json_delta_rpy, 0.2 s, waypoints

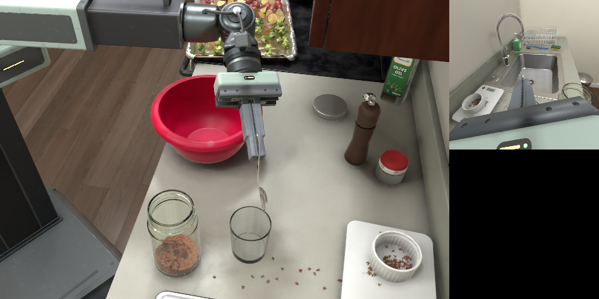R 757 277 253, 72 -56 -40, -57 -81 12, 1. Camera 1102 -145 821, -49 49 -72, 71 70 0

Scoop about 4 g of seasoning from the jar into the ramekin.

{"arm": {"position": {"x": -45.3, "y": -36.1, "z": 9.3}, "rotation": {"roll": -1.4, "pitch": -1.7, "yaw": -8.5}, "grip": 0.00}}
